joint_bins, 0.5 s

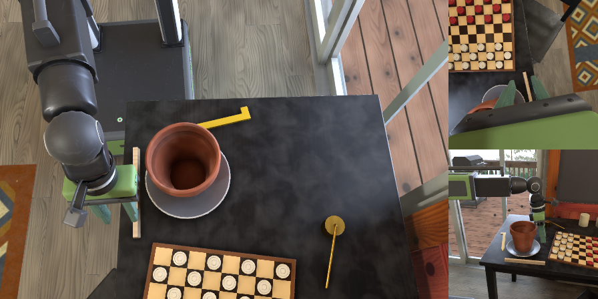R joints -10 117 -2 -78 11, 730 109 164, 21 0 -98, -1 -100 0, 41. Torso joints 674. Camera 896 286 896, -36 4 -93, 10 100 1

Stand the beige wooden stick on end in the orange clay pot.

128 131 128 126 128 94 88
